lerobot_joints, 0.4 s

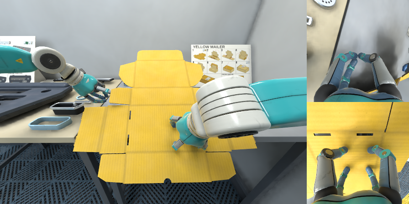R joints 54 33 -79 118 -159 90 139, 415 -98 837, 59 1 -81, -59 70 -41, 65, tips 0 -39 123, 38 0 123, 0 39 124, -39 0 123. L joints 53 51 -58 87 -110 46 23, 590 217 879, 46 -39 -79, 79 -23 57, 7, tips 0 10 123, 10 0 123, 0 -10 124, -97 0 108. Torso joints 468. Base. Head 0 29. Camera 165 0 1089, 88 0 -48, 0 -100 0
{"right_j1.pos": 53.9, "right_j2.pos": 33.2, "right_j3.pos": -79.5, "right_j4.pos": 117.9, "right_j5.pos": -159.5, "right_j6.pos": 90.0, "right_j7.pos": 139.0, "right_grip.pos": 52, "right_thumb_x.pos": 0.0, "right_thumb_y.pos": -39.3, "right_thumb_z.pos": 122.8, "right_index_x.pos": 38.2, "right_index_y.pos": 0.0, "right_index_z.pos": 123.4, "right_middle_x.pos": 0.0, "right_middle_y.pos": 39.3, "right_middle_z.pos": 123.7, "right_ring_x.pos": -38.9, "right_ring_y.pos": 0.0, "right_ring_z.pos": 123.1, "left_j1.pos": 52.9, "left_j2.pos": 51.4, "left_j3.pos": -58.3, "left_j4.pos": 86.8, "left_j5.pos": -110.1, "left_j6.pos": 46.1, "left_j7.pos": 22.5, "left_grip.pos": 6, "left_thumb_x.pos": 0.0, "left_thumb_y.pos": 10.1, "left_thumb_z.pos": 123.4, "left_index_x.pos": 10.3, "left_index_y.pos": 0.0, "left_index_z.pos": 123.2, "left_middle_x.pos": 0.0, "left_middle_y.pos": -10.4, "left_middle_z.pos": 123.6, "left_ring_x.pos": -96.6, "left_ring_y.pos": 0.0, "left_ring_z.pos": 107.5, "t1.pos": 468.0, "forward.pos": 0.0, "left.pos": 0.0, "turn_left.pos": 0.0, "pan.pos": 0.1, "tilt.pos": 28.7}

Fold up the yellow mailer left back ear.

{"right_j1.pos": 53.4, "right_j2.pos": 33.1, "right_j3.pos": -79.8, "right_j4.pos": 115.9, "right_j5.pos": -160.2, "right_j6.pos": 87.7, "right_j7.pos": 138.8, "right_grip.pos": 51, "right_thumb_x.pos": 0.0, "right_thumb_y.pos": -38.4, "right_thumb_z.pos": 123.8, "right_index_x.pos": 39.3, "right_index_y.pos": 0.0, "right_index_z.pos": 125.9, "right_middle_x.pos": 0.0, "right_middle_y.pos": 39.3, "right_middle_z.pos": 122.7, "right_ring_x.pos": -43.8, "right_ring_y.pos": 0.0, "right_ring_z.pos": 124.1, "left_j1.pos": 56.6, "left_j2.pos": 53.0, "left_j3.pos": -58.5, "left_j4.pos": 101.1, "left_j5.pos": -122.6, "left_j6.pos": 57.7, "left_j7.pos": 42.0, "left_grip.pos": 6, "left_thumb_x.pos": 0.0, "left_thumb_y.pos": 10.0, "left_thumb_z.pos": 123.4, "left_index_x.pos": 10.6, "left_index_y.pos": 0.0, "left_index_z.pos": 123.7, "left_middle_x.pos": 0.0, "left_middle_y.pos": -10.3, "left_middle_z.pos": 123.8, "left_ring_x.pos": -99.7, "left_ring_y.pos": 0.0, "left_ring_z.pos": 105.1, "t1.pos": 467.5, "forward.pos": 0.0, "left.pos": 0.0, "turn_left.pos": 0.0, "pan.pos": -0.1, "tilt.pos": 28.6}
